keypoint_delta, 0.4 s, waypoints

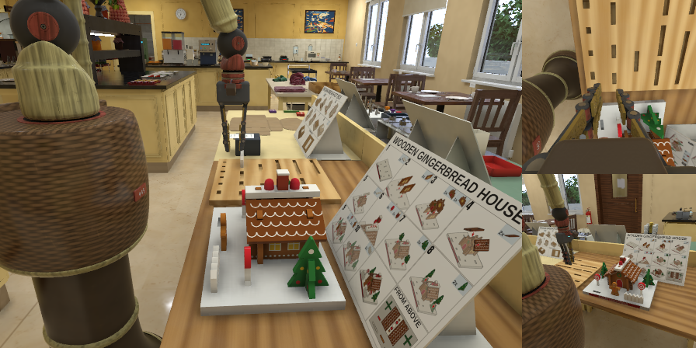R -76 268 965, 0 100 -2, 100 0 5, 27. Base. Camera 445, 0 35 94, 100 -1 0

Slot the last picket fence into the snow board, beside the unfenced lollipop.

R504510651499501504499501504 B500500500
